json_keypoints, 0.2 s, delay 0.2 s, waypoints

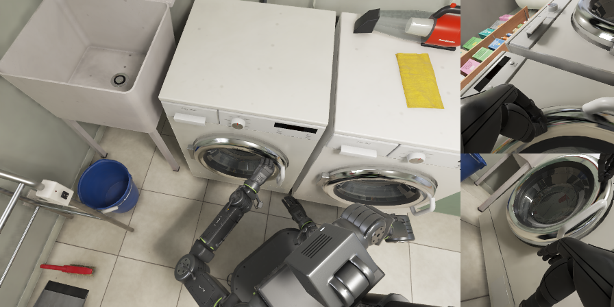R 265 -221 281, 42 -19 -89, 90 -6 43, 81, tips 13 -10 103, 18 89 104, 3 90 105, -10 89 102, -23 86 87. L 429 -206 550, 48 -73 -49, 17 63 -76, 0, tips 13 -34 104, 18 -42 105, 3 -39 103, -9 -37 100, -23 -43 92. Camera 169 156 1579, 35 -23 -91, -61 -79 -3
{"right": {"points": [215.0, -197.3, 387.4, 219.8, -217.7, 258.9, 310.2, -223.5, 302.6], "thumb": [12.7, -10.4, 103.3], "index": [17.7, 89.0, 104.3], "middle": [3.1, 89.9, 105.5], "ring": [-10.2, 89.5, 101.8], "little": [-23.3, 86.5, 86.5]}, "left": {"points": [371.8, -119.2, 609.2, 431.1, -200.0, 542.4, 427.6, -212.6, 557.5], "thumb": [12.7, -33.9, 104.0], "index": [18.0, -42.1, 105.0], "middle": [3.3, -38.5, 103.5], "ring": [-9.4, -36.8, 99.5], "little": [-22.5, -42.9, 91.6]}}

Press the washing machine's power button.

{"right": {"points": [215.0, -197.2, 387.2, 219.7, -217.5, 258.8, 310.2, -223.2, 302.4], "thumb": [12.8, -10.2, 103.5], "index": [17.6, 88.8, 104.3], "middle": [3.2, 89.5, 105.4], "ring": [-10.1, 89.7, 101.8], "little": [-23.5, 88.3, 86.1]}, "left": {"points": [353.4, -75.7, 648.5, 421.3, -155.1, 588.6, 417.7, -167.4, 604.2], "thumb": [13.1, -39.4, 102.8], "index": [17.3, -39.0, 104.5], "middle": [3.6, -40.2, 104.5], "ring": [-10.4, -42.0, 102.3], "little": [-23.2, -44.1, 92.0]}}
